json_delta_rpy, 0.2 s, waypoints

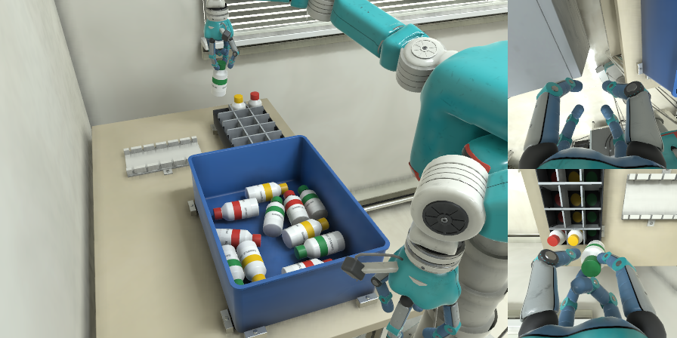R 332 -736 223, 0 0 -100, 54 -84 0, 1, tips 0 -31 123, 19 0 127, 0 -17 79, -19 0 127. L 482 123 201, -1 1 -100, 27 -96 -1, 43, tips 0 28 123, 28 0 123, 0 -28 123, -28 0 123. Base. Camera 818 296 693, -40 -69 -60, -86 50 -1

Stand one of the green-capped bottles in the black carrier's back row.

{"right": {"position": {"x": 0.0, "y": 0.1, "z": 0.4}, "rotation": {"roll": 0.0, "pitch": 0.0, "yaw": 0.2}, "grip": 0.00, "thumb": {"thumb_x": 0.0, "thumb_y": -0.7, "thumb_z": 0.0}, "index": {"index_x": -7.5, "index_y": 0.0, "index_z": -2.6}, "middle": {"middle_x": 0.0, "middle_y": 0.1, "middle_z": 0.0}, "ring": {"ring_x": 7.7, "ring_y": 0.0, "ring_z": -2.7}}, "left": {"position": {"x": 0.0, "y": -0.4, "z": 0.0}, "rotation": {"roll": 0.1, "pitch": 0.1, "yaw": -0.2}, "thumb": {"thumb_x": 0.0, "thumb_y": -0.2, "thumb_z": -0.1}, "index": {"index_x": 0.3, "index_y": 0.0, "index_z": -0.1}, "middle": {"middle_x": 0.0, "middle_y": -0.1, "middle_z": 0.0}, "ring": {"ring_x": 0.1, "ring_y": 0.0, "ring_z": 0.1}}, "base": {"forward": 0.0, "left": 0.0, "turn_left": -0.1}}
